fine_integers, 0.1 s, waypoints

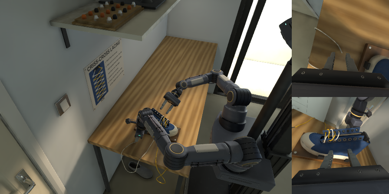R 501 -120 126, 35 84 -41, 83 -7 56, 42. L 625 103 58, 24 -1 -97, 12 -99 4, 30. Base. Camera 363 818 1047, 21 -73 -65, -96 -28 0
50066,-12009,12611,-14715,-19359,-15135,4166,62494,10254,5787,30834,1979,3762,3036,0,0,0

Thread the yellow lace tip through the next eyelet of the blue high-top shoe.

50041,-12078,12607,-14771,-19315,-15154,4166,56571,9855,8712,30755,4163,3089,3037,-2,-12,-7
